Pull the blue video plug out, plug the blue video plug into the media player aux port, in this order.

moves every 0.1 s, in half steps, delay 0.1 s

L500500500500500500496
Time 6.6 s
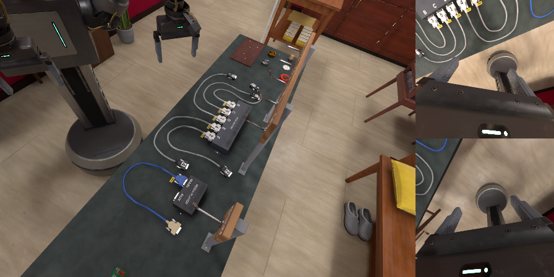C557 R395613351500600500410500457110e328532378 L490607394500600500410500457110e468540454

L506508503493500498500
L515520505483500497492e524516554
L525544509469500497500e551542596
L531564512455500496496e578582627
L534580509445498495500e595628645
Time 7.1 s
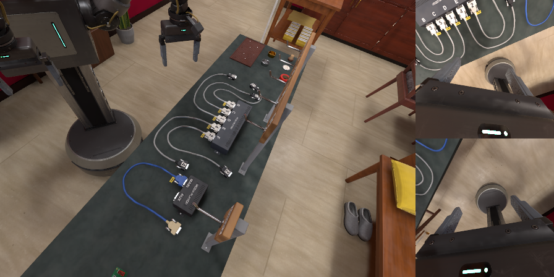C557 R395613350500600500410500457110e329532378 L493613395502599485410495457098e473544464

R501500501 L535586508439496495496
L528580503442496495500
L523566500452496493500
L518554499461494494496e536678560
L517548495465494492500
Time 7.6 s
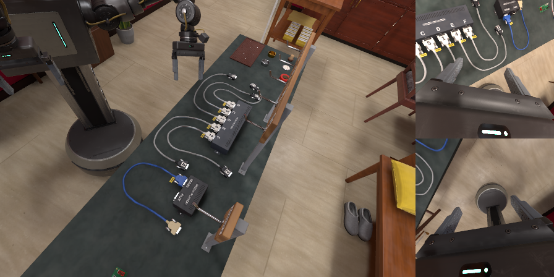C557 R395613351500600500410500457110e328532378 L501632396508581441410480461090e493584495

L514542486466494494500e521724488
L516540485469494494500e504708463
L520542481470492492496e482666478
L525540471469488491500e469626499
L526536458469486491497e467590515
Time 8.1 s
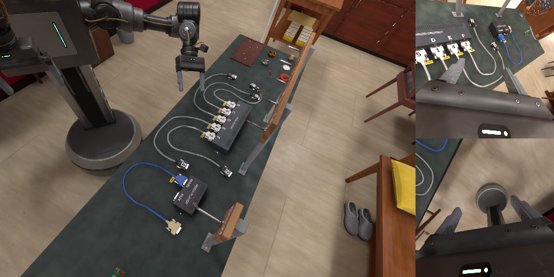C557 R395613350500600500410500457110e328532378 L506643392516559421411474463086e496635494

L527530444472486494500e477556508
L527528430480484494496
L524526416490484496500
L520524408500484497496e520510414
L516524404509484497500e521512386
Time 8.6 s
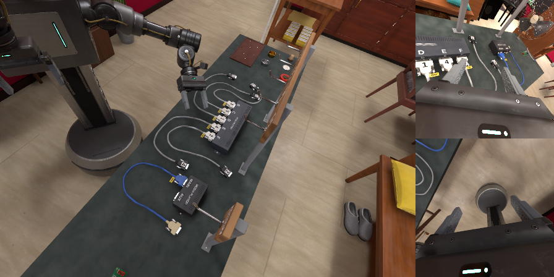C557 R395613351500600500410500457110e329532378 L512651374529543415415471456075e493649490

L510524401514484497496e514516364
L508526393517482497500e503512342
L501528383523480498497
L494528375524478499500e486478322
L485526378524478499500e475464333
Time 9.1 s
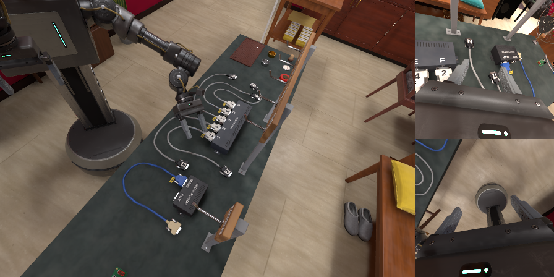C557 R395613351500600500410500457110e329532378 L513657346543554427423480440068e495653453

L481526388523480500500
L475526399524480505500
L473528417527476510500
L469528430529472513500e422452361
L467526451528474515500
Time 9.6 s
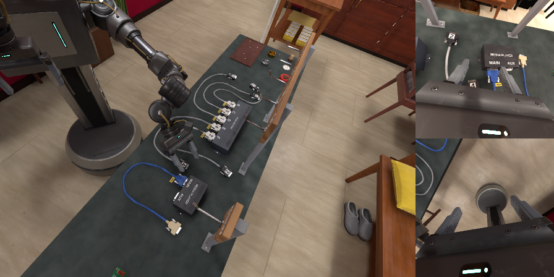C557 R395613351500600500410500457110e329532378 L507663319552569449436492423068e483643413

L467524468525480515500
L475518483520486512500
L485514493513492507500
L493508498
L499504501501498501500
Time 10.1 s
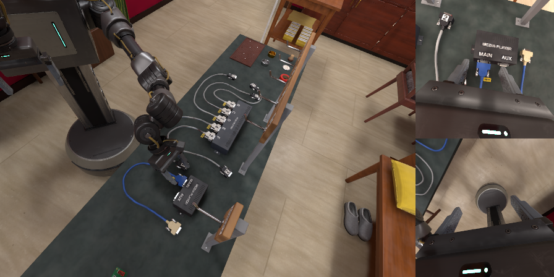C557 R395613351500600500410500457110e329532378 L500668312550581469447500415068e469632393

hold
L500500500
L500502500500500500497
L499508501
L499520501500498500500
L499536499500496500494
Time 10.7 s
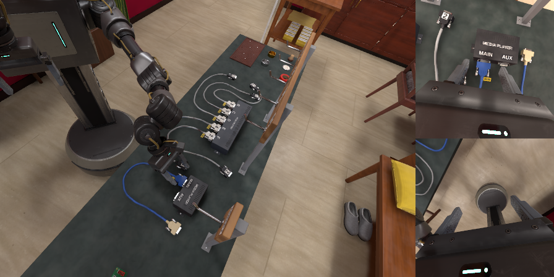C557 R395613351500600500410500457110e328532378 L500668312550581469448500415065e468633393

L501550496500494500489
L509556495
L514552492500496500500
L516536493
L509520495499498499500
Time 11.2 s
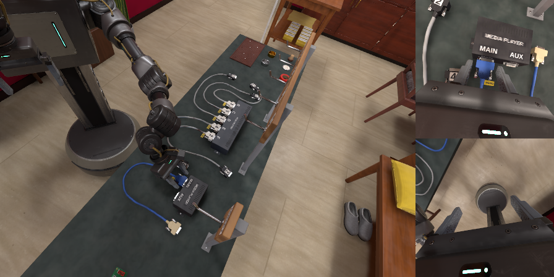C557 R395613351500600500410500457110e328532378 L502680311551581472451500413054e468638394

L504508499
hold
hold
L500500500500500500460
L500500500500500500460
L499500499500500500460
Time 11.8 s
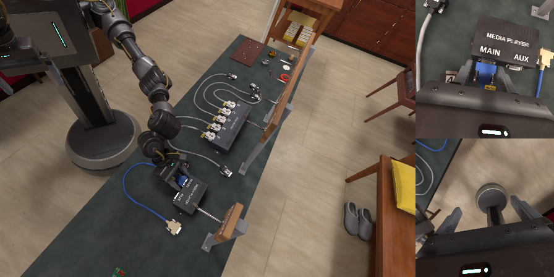C557 R395613351500600500410500457110e328532378 L503683310552581472452500412054e469639395

L499498499500500500460
L500498500500500500460
hold
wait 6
L494498503
L490498504
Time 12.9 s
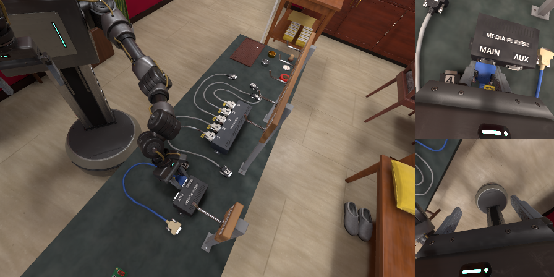C557 R395613351500600500410500457110e329532378 L503683310552581472452500412039e468639395

L484498507
L479498509
L474498511501500501500
L474498505
L480500488
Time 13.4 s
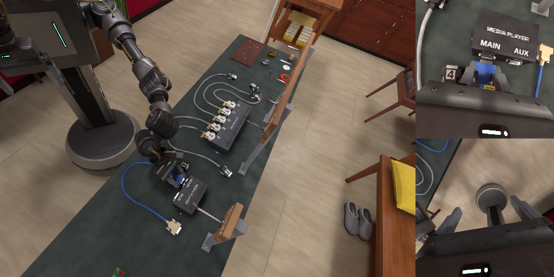C557 R395613351500600500410500457110e329532378 L499683312552581472452500412039e468641395

L482502476
L479500464
L475498457
L478498457
L484498463
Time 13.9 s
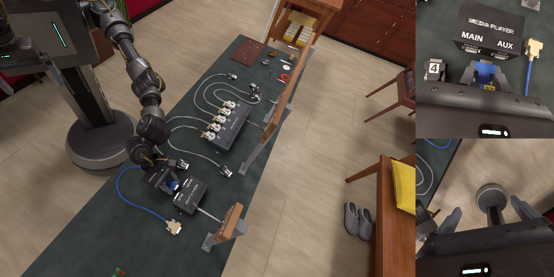C557 R395613351500600500410500457110e329532378 L494683304552581472453500412039e463638390

L492498472
L499500482
hold
L501498499
hold
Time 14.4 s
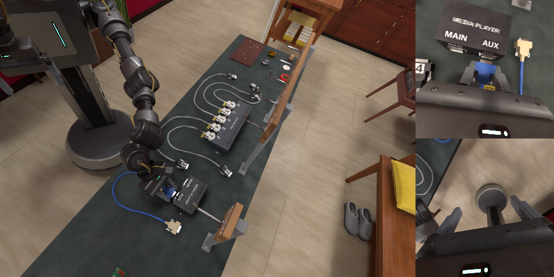C557 R395613351500600500410500457110e329532378 L493683298552581472452500412039e458634385

hold
hold
hold
L499502501
hold
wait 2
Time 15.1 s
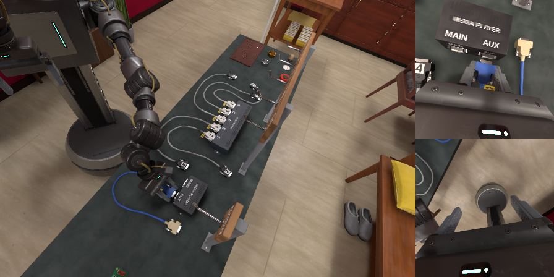C557 R395613351500600500410500457110e328532378 L493683299552581472452500412039e458634385

L503500497
L507500496
L509498495
L509498495
L507500496
L509500495
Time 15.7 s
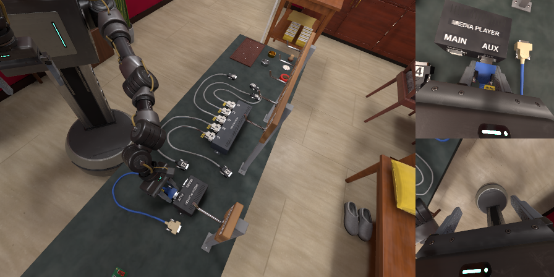C557 R395613351500600500410500457110e328532378 L494683298552581472452500412039e457633385

hold
hold
hold
L511500495
L517500495
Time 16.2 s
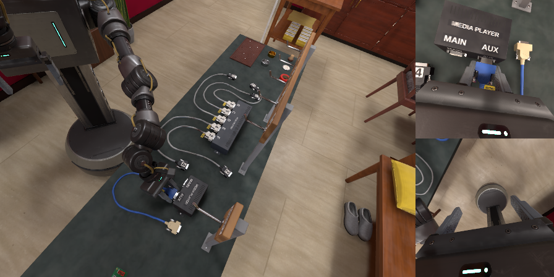C557 R395613351500600500410500457110e328532378 L495683297552581472453500412039e456632384

L519500493
L521500493
hold
hold
L509500497
L503500497
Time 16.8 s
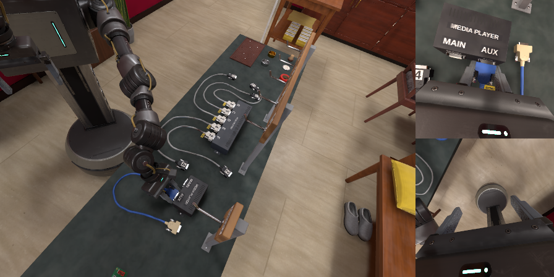C557 R394612351500600500410500457110e328532378 L496683297551581473452500412039e456631383

L497500500
R500500500 L494500503
hold
hold
hold
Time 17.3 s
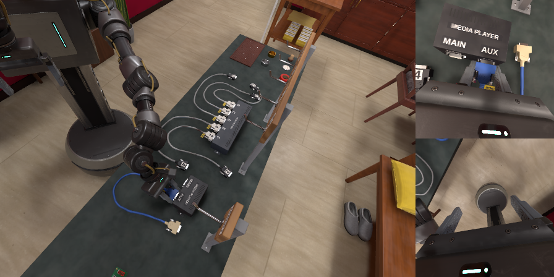C557 R395613350500600500410500457110e329532378 L496683297552581472453500412039e457632384

L496500501501500501519
L499500501501500501523
hold
hold
hold
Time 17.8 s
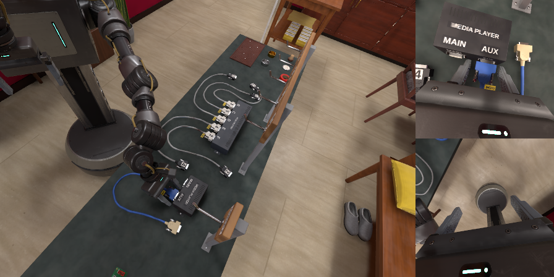C557 R395613351500600500410500457110e328532378 L496683297552581472452500412062e457632384

L499498499
L494490503e503494500
L486476508e508494503
L474454514e511490503
L467436518
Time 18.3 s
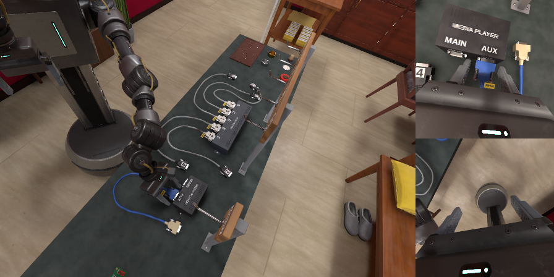C557 R395613350500600500410500457110e329532378 L494681298552581472452500412062e457631384

L466424519
L467424518500500500500
L476442512
L484460507e489494491
L493482504
